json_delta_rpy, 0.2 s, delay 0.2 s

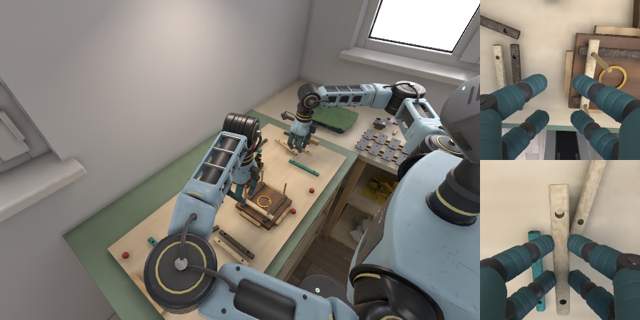R 455 -305 80, 0 0 -100, 0 -100 0, 8, tips 19 -11 131, 19 13 131, -19 14 131, -19 -10 131. L 440 65 158, 0 -1 -100, 5 -100 1, 20, tips 18 18 131, 19 -19 132, -19 -18 131, -19 18 131. Base. Camera 174 390 681, 47 -56 -69, -77 -64 -1

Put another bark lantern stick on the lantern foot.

{"right": {"position": {"x": -3.9, "y": 53.5, "z": 17.8}, "grip": 0.00}, "left": {"position": {"x": 17.6, "y": 39.2, "z": -21.7}, "rotation": {"roll": 0.2, "pitch": 0.3, "yaw": 22.5}}}
